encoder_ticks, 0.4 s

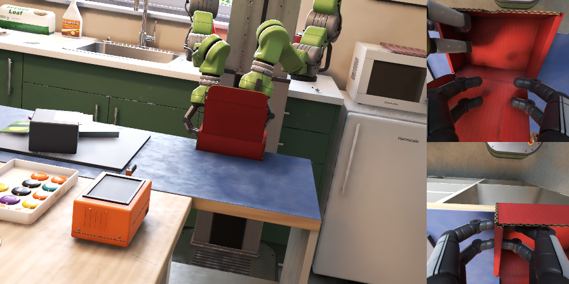R joints -15 -23 42 85 141 112 64, 449 -105 17, 20 2 -98, -8 100 0, 5, tips 18 -10 130, 18 11 130, -18 8 130, -18 -12 130. L joints -22 -9 48 72 44 -118 -23, 513 10 89, 22 -15 -96, -6 98 -17, 47, tips 18 31 131, 18 -32 130, -18 -32 130, -18 29 129. Torso joints 803. Base. Camera 1889 55 452, -95 -8 -29, -13 98 14
1872,1784,2529,3010,3656,3326,2772,5,18,-10,130,18,11,130,-18,8,130,-18,-12,130,1802,1947,2591,2872,2545,700,1785,47,18,31,131,18,-32,130,-18,-32,130,-18,29,129,803,0,0,2048

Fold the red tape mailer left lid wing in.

1872,1781,2526,3011,3660,3317,2767,0,18,0,123,18,-8,118,-18,-10,117,-18,9,115,1781,1932,2688,2898,2636,500,1927,48,18,31,131,18,-32,130,-18,-32,130,-18,30,131,804,0,0,2048
